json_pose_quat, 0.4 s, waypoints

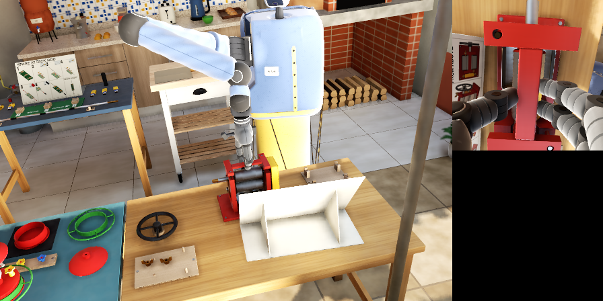R 625 -177 205, 0 0 -100, -97 -25 0, 20, tips 0 -21 175, 15 21 177, -15 21 178. Base. Camera 1887 -82 1039, -85 -11 -52, -7 99 -11
{"arm": {"position": [0.625, -0.177, 0.205], "rotation": [0.002, -0.792, 0.611, 0.001], "gripper": 0.020, "thumb": [0.000, -0.021, 0.175], "index": [0.015, 0.021, 0.177], "middle": [-0.015, 0.021, 0.178]}, "base": [0.000, 0.000, 0.000]}

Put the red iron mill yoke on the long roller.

{"arm": {"position": [0.625, -0.178, 0.197], "gripper": 0.005, "thumb": [0.000, 0.005, 0.162], "index": [0.015, -0.002, 0.168], "middle": [-0.015, -0.003, 0.168]}}
